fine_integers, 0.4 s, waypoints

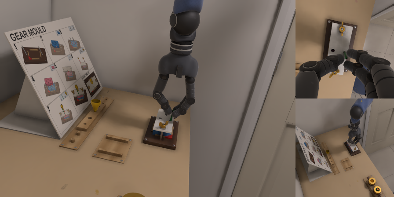R 731 -353 912, -3 -10 -99, -86 -51 7, 1, tips 0 -12 177, 15 13 178, -15 8 177. Base. Camera 438 355 1243, 44 -81 -38, -84 -52 16
73075,-35284,91226,26425,-15071,395,85,0,-1250,17653,1517,1350,17806,-1517,821,17739,0,0,0

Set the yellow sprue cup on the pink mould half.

73093,-35316,93802,26418,-15066,393,4193,0,-3265,17646,1517,3174,17806,-1517,3167,17834,-11,-10,-8
